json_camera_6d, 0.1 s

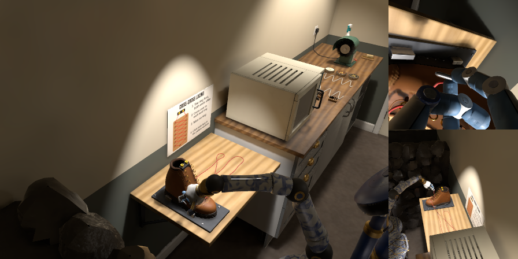R -48 316 1532, -51 41 75, -56 -82 7, 14, tips 0 29 103, 6 2 147, -10 1 148. Base. Camera 2038, 5 -84 -54
{"arm": {"position": [-0.048, 0.316, 1.532], "rotation": [-0.649, 0.390, -0.653, -0.564, -0.823, 0.070], "gripper": 0.014, "thumb": [0.000, 0.029, 0.103], "index": [0.006, 0.002, 0.147], "middle": [-0.010, 0.001, 0.148]}, "base": [0.000, 0.000, 0.000]}

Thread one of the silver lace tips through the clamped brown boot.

{"arm": {"position": [-0.042, 0.312, 1.535], "rotation": [-0.369, 0.758, -0.538, -0.807, -0.548, -0.218], "gripper": 0.000, "thumb": [0.000, 0.028, 0.102], "index": [-0.007, 0.001, 0.140], "middle": [0.002, 0.000, 0.143]}, "base": [0.000, 0.000, 0.000]}
